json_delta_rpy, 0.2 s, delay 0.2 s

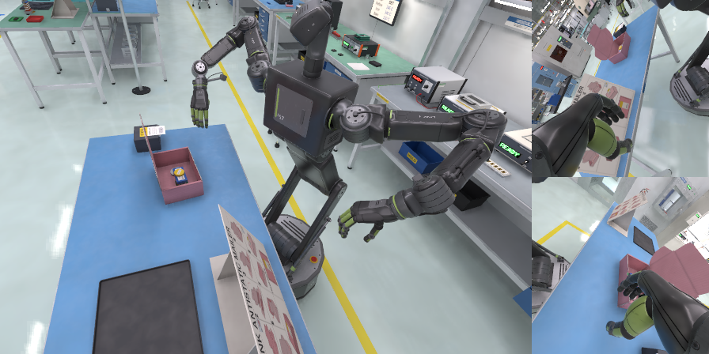R 188 -415 169, 0 1 -100, 61 79 1, 59, tips 15 10 125, 21 83 126, 4 84 125, -12 84 122, -28 86 109. L 266 414 255, 15 6 -99, -32 95 1, 40, tips 15 -19 125, 21 -74 125, 4 -75 125, -12 -75 121, -28 -77 109. Base. Camera 789 537 855, -55 -50 -67, -72 69 8

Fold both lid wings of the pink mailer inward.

{"right": {"position": {"x": 0.8, "y": 2.8, "z": 1.0}, "rotation": {"roll": -0.2, "pitch": 0.1, "yaw": 0.0}}, "left": {"position": {"x": 0.8, "y": 2.9, "z": -1.3}, "rotation": {"roll": -0.2, "pitch": 0.0, "yaw": 0.0}}, "base": {"forward": -2.7, "left": -27.9, "turn_left": -2.8}}
